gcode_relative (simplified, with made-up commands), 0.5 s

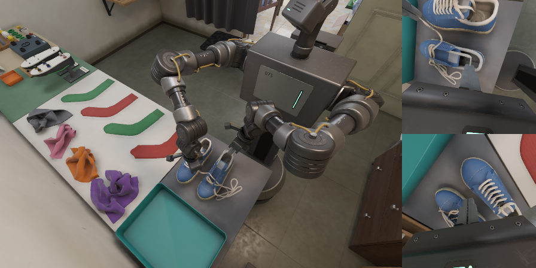R 541 -133 127, -1 0 -100, -45 -90 1, 1. L 372 -47 140, 27 -24 -93, -96 -7 -26, 0. Base. Camera 767 147 920, -41 -39 -83, -65 76 -4

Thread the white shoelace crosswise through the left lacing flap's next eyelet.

T1 G91 G1 X42.8 Y17.2 Z-65.4 A-0.2 B-0.3 C16.6 S0.2
T2 G91 G1 X0.0 Y0.0 Z0.0 A0.0 B0.0 C0.0 S0.2
